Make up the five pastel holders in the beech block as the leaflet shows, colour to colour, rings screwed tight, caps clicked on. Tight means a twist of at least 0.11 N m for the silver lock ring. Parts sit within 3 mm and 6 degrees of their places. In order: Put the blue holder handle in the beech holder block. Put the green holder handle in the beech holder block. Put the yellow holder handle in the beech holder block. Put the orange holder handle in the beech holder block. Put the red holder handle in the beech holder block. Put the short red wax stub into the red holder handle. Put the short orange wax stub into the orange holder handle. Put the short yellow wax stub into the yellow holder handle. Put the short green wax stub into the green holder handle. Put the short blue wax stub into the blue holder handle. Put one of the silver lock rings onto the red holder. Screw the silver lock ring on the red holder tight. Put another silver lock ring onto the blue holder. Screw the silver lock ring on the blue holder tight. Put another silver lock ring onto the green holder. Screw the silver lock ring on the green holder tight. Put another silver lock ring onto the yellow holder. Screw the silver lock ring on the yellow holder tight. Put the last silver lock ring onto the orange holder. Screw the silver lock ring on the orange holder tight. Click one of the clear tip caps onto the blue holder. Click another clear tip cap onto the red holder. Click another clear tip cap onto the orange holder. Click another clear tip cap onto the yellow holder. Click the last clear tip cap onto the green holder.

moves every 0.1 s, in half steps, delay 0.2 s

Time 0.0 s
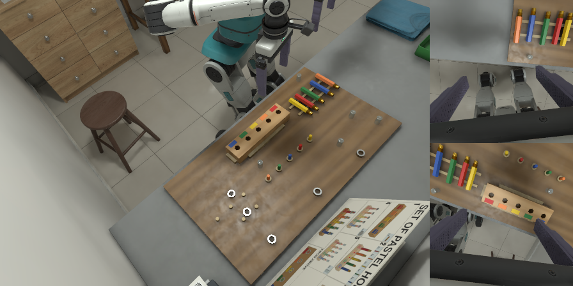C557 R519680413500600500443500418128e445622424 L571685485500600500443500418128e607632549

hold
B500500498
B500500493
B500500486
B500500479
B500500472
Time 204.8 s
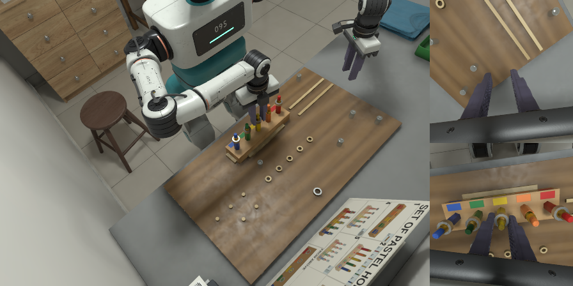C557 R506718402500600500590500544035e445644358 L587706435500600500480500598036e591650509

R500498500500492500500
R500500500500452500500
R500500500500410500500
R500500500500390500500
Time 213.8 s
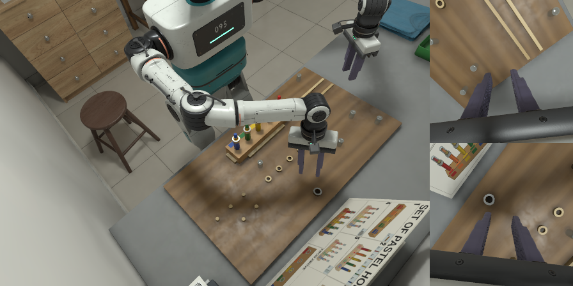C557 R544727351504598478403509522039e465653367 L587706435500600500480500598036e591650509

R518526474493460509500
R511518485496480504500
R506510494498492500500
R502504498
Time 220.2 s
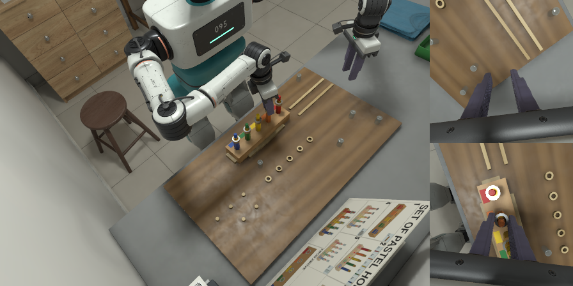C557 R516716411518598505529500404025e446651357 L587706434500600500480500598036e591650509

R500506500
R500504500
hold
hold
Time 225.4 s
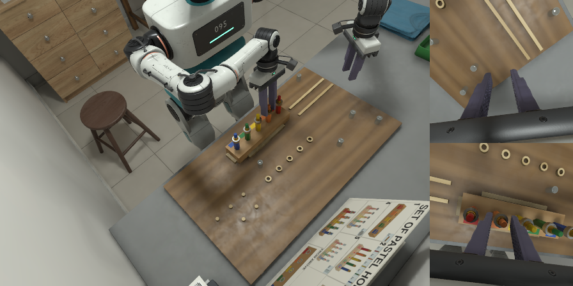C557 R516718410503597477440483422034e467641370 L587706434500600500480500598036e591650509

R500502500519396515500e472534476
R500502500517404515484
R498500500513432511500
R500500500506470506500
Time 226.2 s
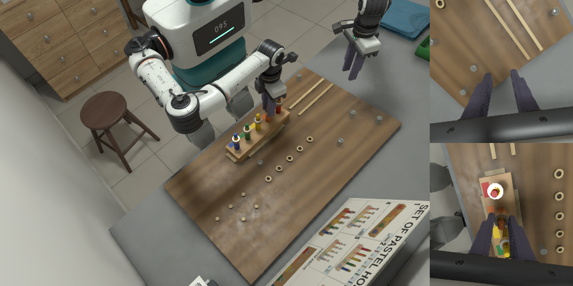C557 R516718411500600500538500408025e458649363 L587706434500600500480500598036e591650509

hold
R500500500500550500500
R500500500500600500500
R500500500500616500500
R500500500500618500500
R500500500500618500500
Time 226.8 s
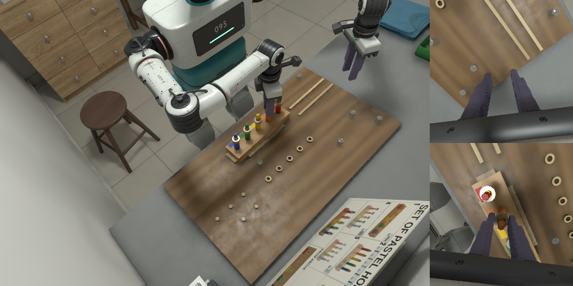C557 R516718411500600500503500400025e458649363 L587706434500600500480500598036e591650509

R500500498500618500500
R500500498500618500500
R500500498500618500500
R500500498500618500500e500486502
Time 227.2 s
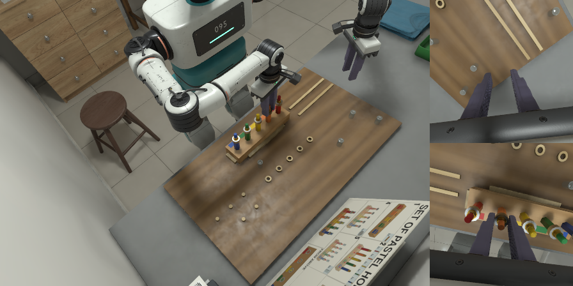C557 R516718411500600500424500435025e457647363 L587706434500600500480500598036e591650509

R500500498500618500500
R498500500500618502500
R498500500500618502500
R498500500500618502500e500482504
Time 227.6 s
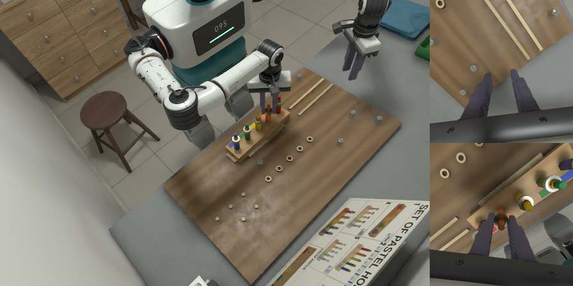C557 R516718411501600501404500530025e457645363 L587706435500600500480500598036e591650509

R498500500500618502500
R498500500500618500500
R498500500500618500500
R498500500500618502500
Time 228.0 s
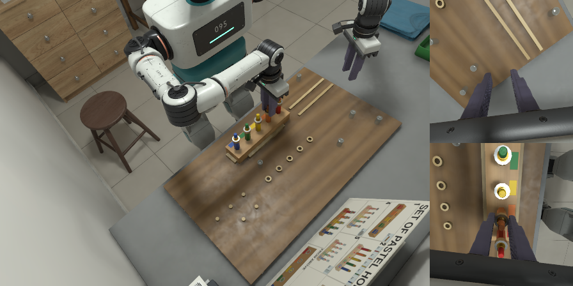C557 R516718411500600500453500588025e457642364 L587706435500600500480500598036e591650509

R500500500500618502500
R500500500500618502500
R500500500500614500500e500478506
R498500500500596500500
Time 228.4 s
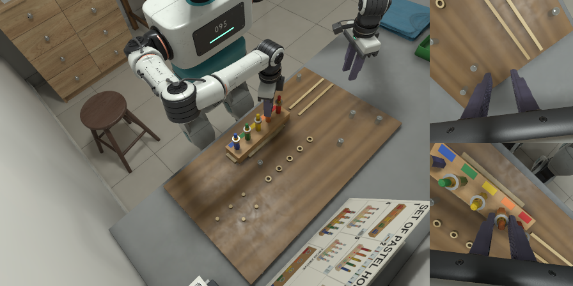C557 R516718411500600500540500592025e457639364 L587706434500600500480500598036e591650509

R498500500500572500510
R500500500500540500509
hold
hold
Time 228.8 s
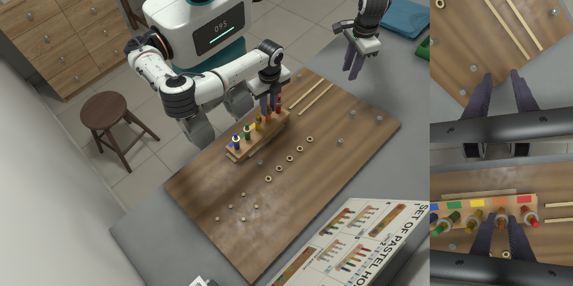C557 R516718411501600500590499543025e457636365 L587706434500600500480500598036e591650509

hold
hold
R500500500500492500500
R500500500500450500500
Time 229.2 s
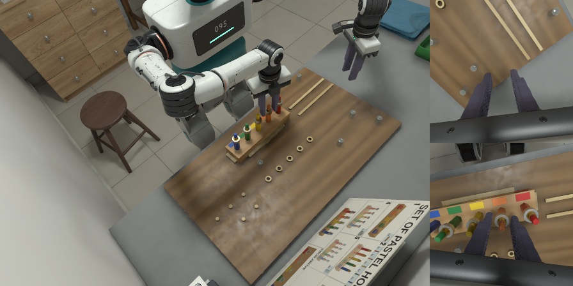C557 R516718411500600500593499538034e457636365 L587706434500600500480500598036e591650509

R500500500500406500500
R500500500500386500500
R500500500500382500500
R500500500500382500500
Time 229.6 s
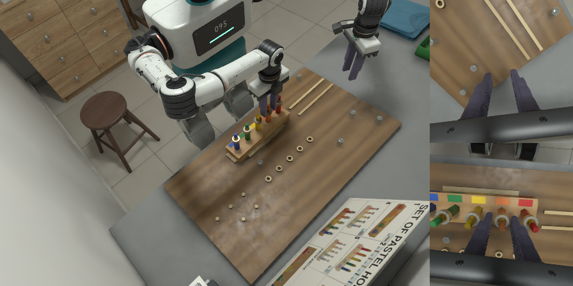C557 R516718411500600500573500568034e457638365 L587706434500600500480500598036e591650509

R500500500500382500500
R500500500500382498500e500510498
R500500500500382498500
R500500500500382500500
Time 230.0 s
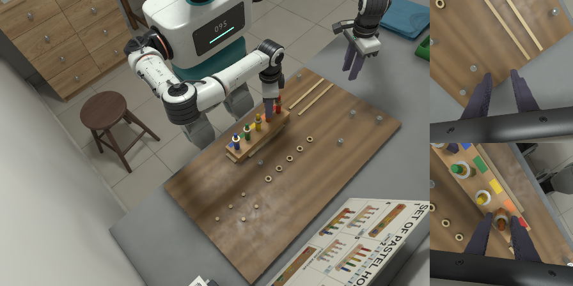C557 R516718411500600500492500600034e457642364 L587706434500600500480500598036e591650509

R500500500500382500500
R500500500500382500500
R500500500500382500500
R500500500500384500500e500502500
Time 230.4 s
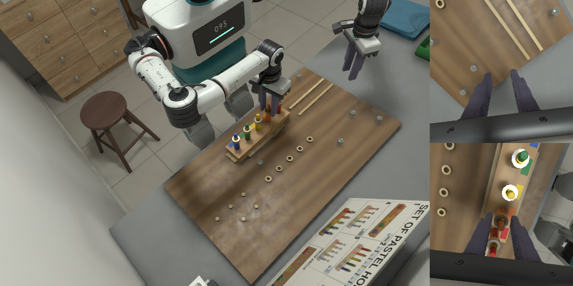C557 R516718411500600500417500556034e457644363 L587706434500600500480500598036e591650509

R500502500500384500500
R500500500500382500500
R500500500500382500500
R500500500498382500500
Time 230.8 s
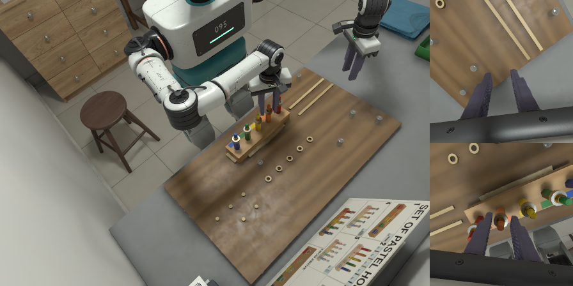C557 R516718411500600500404500471034e457646363 L587706435500600500480500598036e591650509

R500500500498382498500
R500500500500382500500
R500500498500384500500
R500500500500392500500
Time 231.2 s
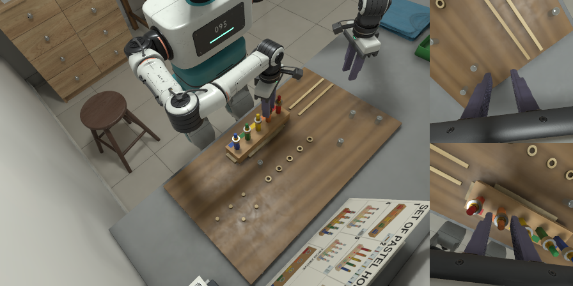C557 R516718411500600500463500407034e458648363 L587706434500600500480500598036e591650509

R500500500500408500484e502496502
R500500500500446500500
hold
R500502500500498500500
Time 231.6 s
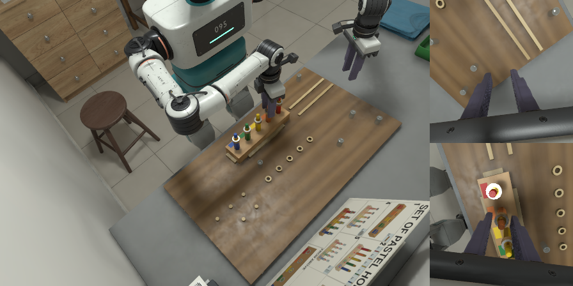C557 R516718411500600500541500409034e457650363 L587706434500600500480500598036e591650509

hold
hold
hold
hold
R500500500500550500500
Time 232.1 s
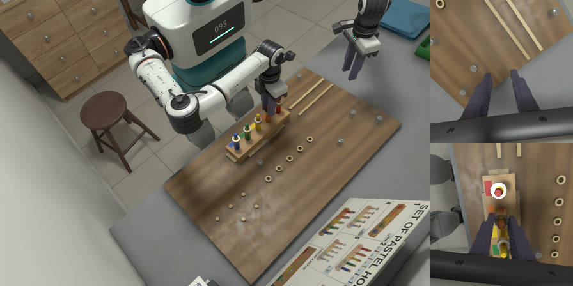C557 R516718411500600500548500412026e457649363 L587706434500600500480500598036e591650509

R500500500500600500500
R500500500500616500500
R500500500500616500500
R500500500500618500500
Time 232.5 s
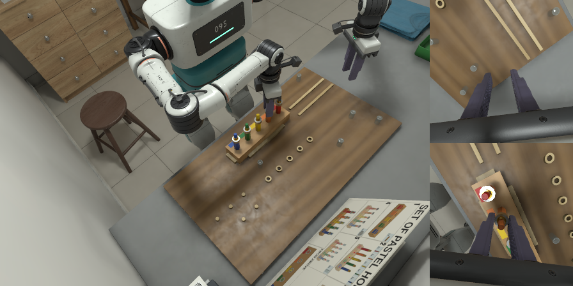C557 R516718411500600500491500400026e457649363 L587706435500600500480500598036e591650509

R500500498500618500500
R500500498500618500500
R500500498500618502500
R500500498500618502500e502484504
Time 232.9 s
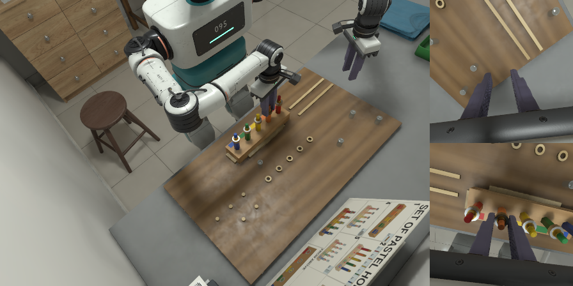C557 R516718411501600500417501444026e457647363 L587706435500600500480500598036e591650509

R500502498500618500500
R498502498498618500500
R498502498500618502500
R498502498500618502500
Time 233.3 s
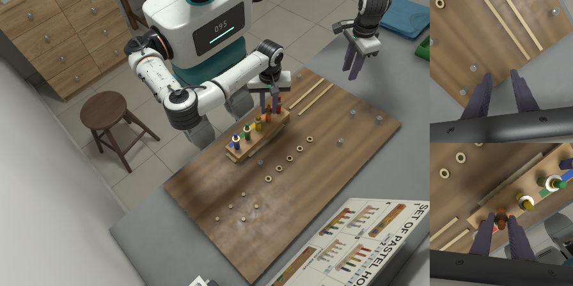C557 R516718411501600500402501519026e457645363 L587706435500600500480500598036e591650509

R498502498500618502500
R498502500500618502500e500482504
R498502500500618502500
R498502500500618502500
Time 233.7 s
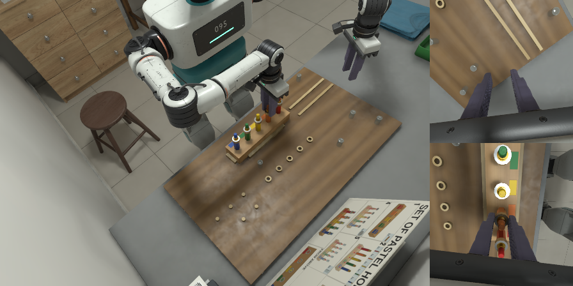C557 R516718411501600500453500589026e457643363 L587706435500600500480500598036e591650509

R498502500500618500500
R498502500500618500500
R498502500500614502500
R498502500500596502500
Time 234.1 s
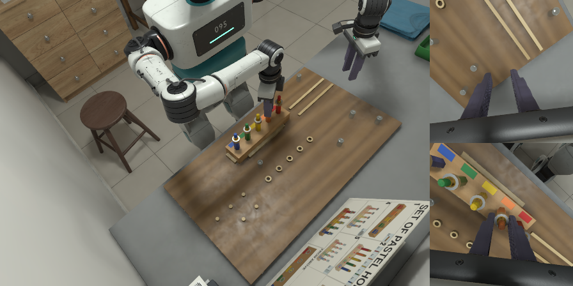C557 R516718411501600500540500592026e457640364 L587706434500600500480500598036e591650509

R498502502500572500510
R498502502500540500508
hold
hold
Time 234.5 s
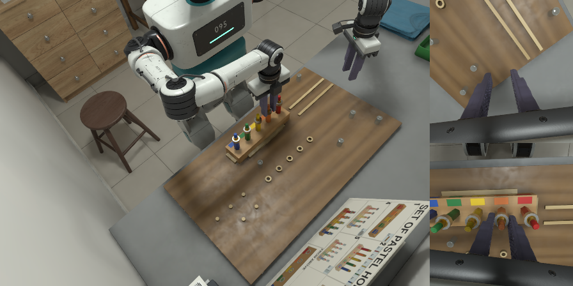C557 R516718411501600500587499549026e457637365 L587706434500600500480500598036e591650509

R502498500500492500500
R502498500500454500500
R500500500500412500500
R500500498500394500500e502512498
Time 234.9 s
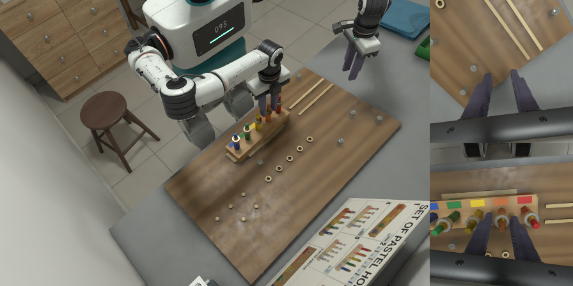C557 R516718411500600500585500553034e457637365 L587706434500600500480500598036e591650509

R500500500500390500500
R500500500500390500500
R500500500500390500500
R502500500500392500500
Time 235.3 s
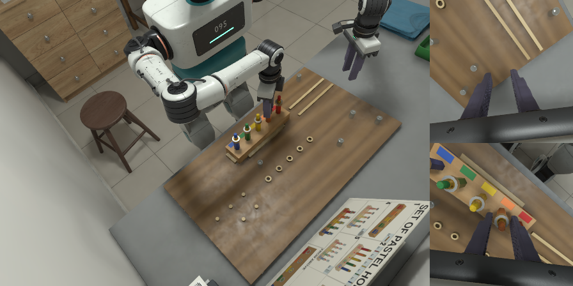C557 R516718411500600500511500599034e457641364 L587706434500600500480500598036e591650509

R500500500500392500500
R500500500500390500500e500508498
R500500500500390500500
R500500500500390500500
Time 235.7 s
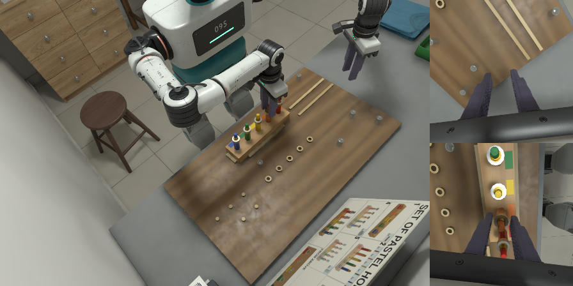C557 R516718411500600500443500582034e458643364 L587706434500600500480500598036e591650509

R500500500500390500500
R500500500500390500500
R500500500500390500500
R500500500500390500500
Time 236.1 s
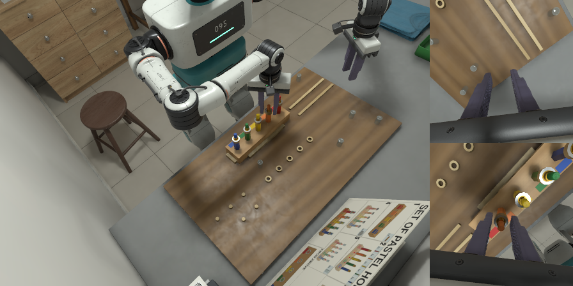C557 R516718411500600500401500513034e458646363 L587706434500600500480500598036e591650509

R500500500500392500500e500502500
R500500500500392500500
R500500500500392500500
R500500500500398500500
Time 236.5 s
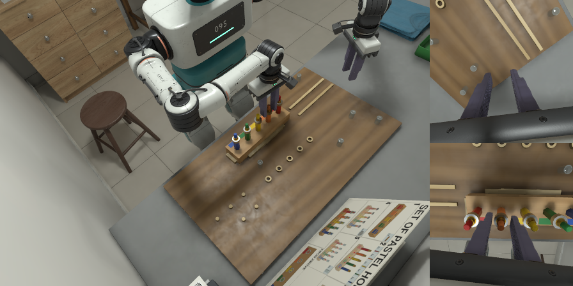C557 R516718411500600500431500428034e458648363 L587706435500600500480500598036e591650509

R500502500500410500484
R500502500500446500500
R500500500500482500500
hold
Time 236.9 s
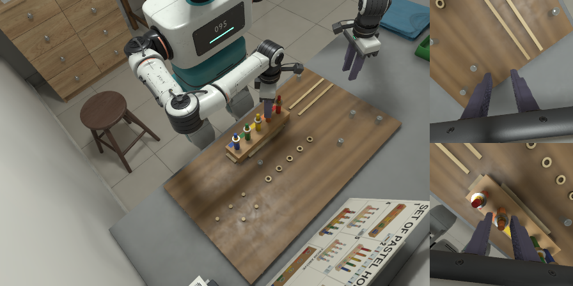C557 R516719411500600501484501401032e458649363 L587706434500600500480500598036e591650509

hold
hold
R500500500500546500504
R500500500500590500500
R500500498500606500500e500486502
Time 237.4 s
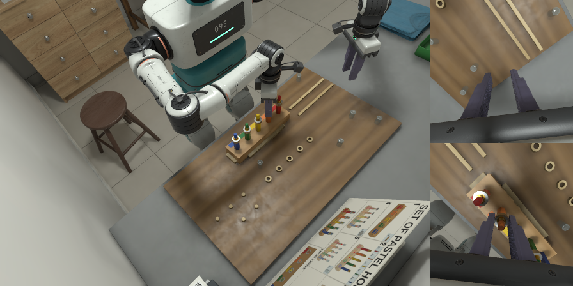C557 R516718411500600501483501402025e458649363 L587706434500600500480500598036e591650509

R500500498500608500500
R500500498500610500500
R500500498498608500500
R500500498498608502500
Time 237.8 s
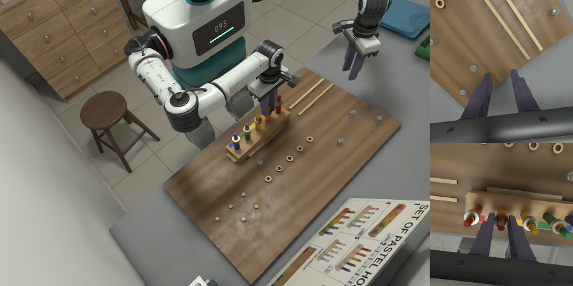C557 R516719411501600501412501453025e457647363 L587706435500600500480500598036e591650509

R500500498500608502500
R498500498500610500500
R498500498500610500500e498484502
R498500500500608502500
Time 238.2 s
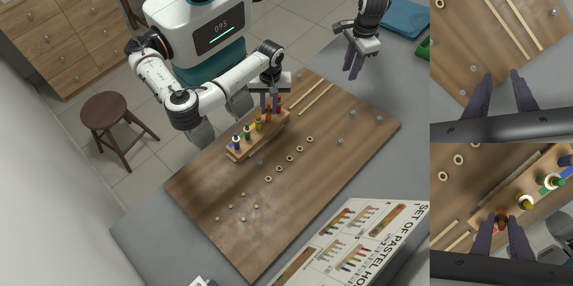C557 R516719411500600500403500523025e458646363 L587706435500600500480500598036e591650509

R498500500500608502500
R498500500500608500500
R498500500500608500500
R500500500500608502500
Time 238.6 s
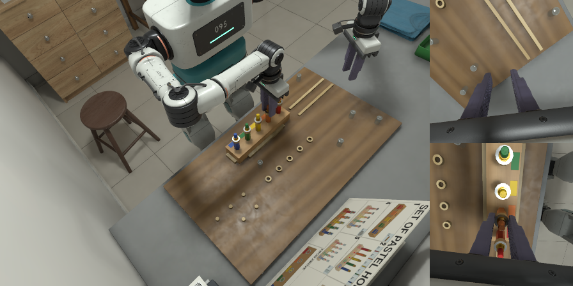C557 R516719411500600500451500587025e457643364 L587706434500600500480500598036e591650509

R500500500500608502500
R498500500500608500500
R498500500500608500500e498478504
R500500500500610502500
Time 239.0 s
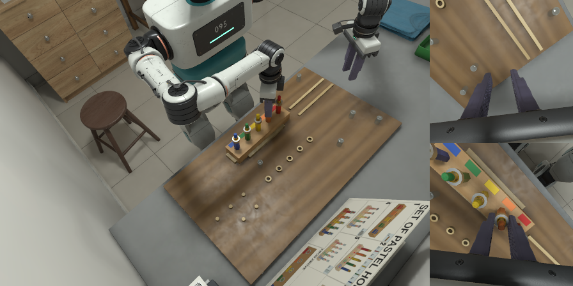C557 R516719411501600500539500592025e457641364 L587706434500600500480500598036e591650509

R500500500500608502500
R498500500500596500500
R498500500500582500500
R500500500500566500500
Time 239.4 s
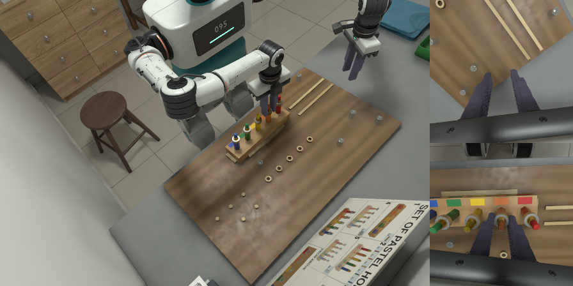C557 R516719411500600500590500544025e457637365 L587706434500600500480500598036e591650509

R500500500500552500500
R500500500500546500500
R500500500500544500500
R500500500500544500500
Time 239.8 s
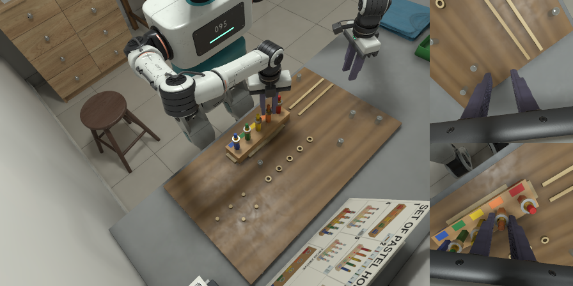C557 R516719411500600500600500499025e457635365 L587706434500600500480500598036e591650509

R500500500500544500500
R500500500498534500500
R500500500498524500500
R500500500500514500500
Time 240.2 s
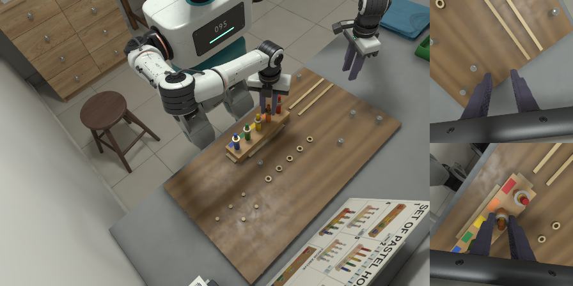C557 R516719411500600500595500468025e457634366 L587706434500600500480500598036e591650509

hold
hold
R500500500500502500511
hold
hold
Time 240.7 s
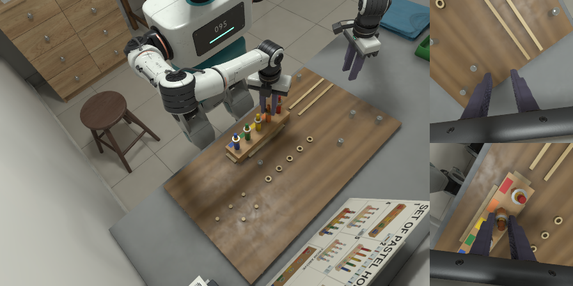C557 R516719411500600500592500461025e457633366 L587706434500600500480500598036e591650509

hold
hold
hold
R500488500
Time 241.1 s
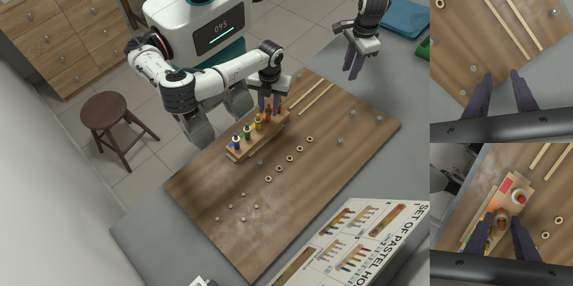C557 R516719411500600500592500461036e458633366 L587706434500600500480500598036e591650509

R500466500
R498444496500490500500
R497426490500472500500
R497428484500450502500
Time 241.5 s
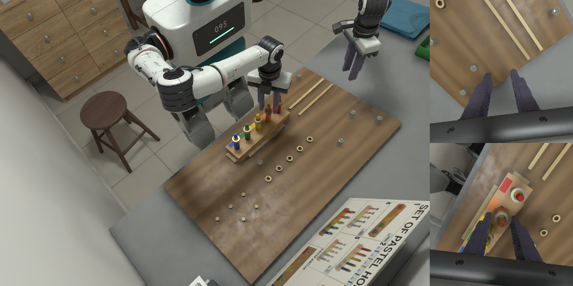C557 R516714411500600500592500461036e457632366 L587706434500600500480500598036e591650509

R494446476500428502500
R492468471500414500496
R491486467500408500500
R491500469500404500500
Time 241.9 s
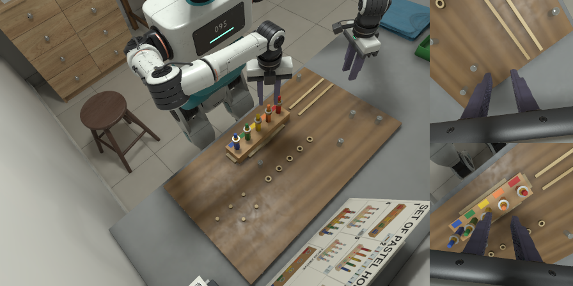C557 R514700405500600500599500512036e451629364 L587706435500600500480500598036e591650509

R493508468500404500500
R493514468498404500500
R491518469498404500500e483522485
R491520469500404500500e481522485
